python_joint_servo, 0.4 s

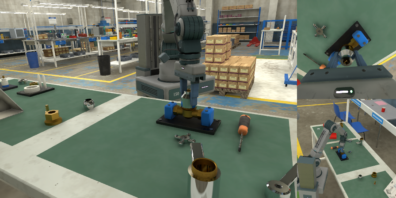R joints 48 26 19 109 -11 46 -102, 458 -254 89, 0 0 -100, -98 18 0, 50. Torso joints 535. Base. Camera 964 -730 325, -80 51 -32, 54 84 -4
arm.servo_j([0.831, 0.462, 0.328, 1.911, -0.198, 0.797, -1.787])
arm.gripper.move(0.050)
torso.move(0.535)
base.move(0.000, 0.000, 0.000)

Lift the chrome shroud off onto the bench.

arm.servo_j([0.997, 0.494, 0.542, 1.905, -0.333, 0.832, -2.568])
arm.gripper.move(0.040)
